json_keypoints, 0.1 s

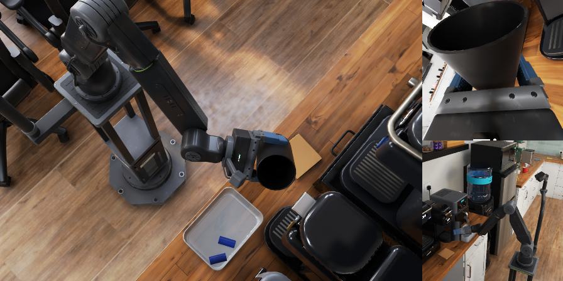R 522 109 147, 80 58 -15, 38 -68 -62, 79. Camera 585 -171 966, -23 25 -94, 74 67 0
{"arm": {"points": [426.2, 39.4, 165.3, 503.3, 143.1, 178.1, 541.0, 75.2, 116.3]}}

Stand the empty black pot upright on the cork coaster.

{"arm": {"points": [428.4, 62.7, 158.8, 501.9, 167.5, 163.8, 543.6, 102.2, 119.3]}}
